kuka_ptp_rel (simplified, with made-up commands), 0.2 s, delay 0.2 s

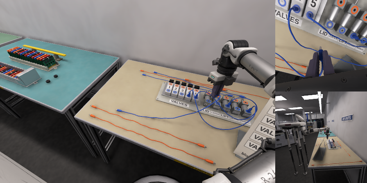R joints 51 106 -94 76 -76 97 -14, 804 -152 159, -11 -8 -99, 61 -79 0, 10. Torso joints 656. Base. Camera 246 32 592, 67 29 -69, 39 -92 0

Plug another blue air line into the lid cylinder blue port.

PTP_REL {A1 -6.58, A2 -0.67, A3 -6.03, A4 -3.74, A5 -7.04, A6 0.89, A7 -11.42}
GRIP(0.4)
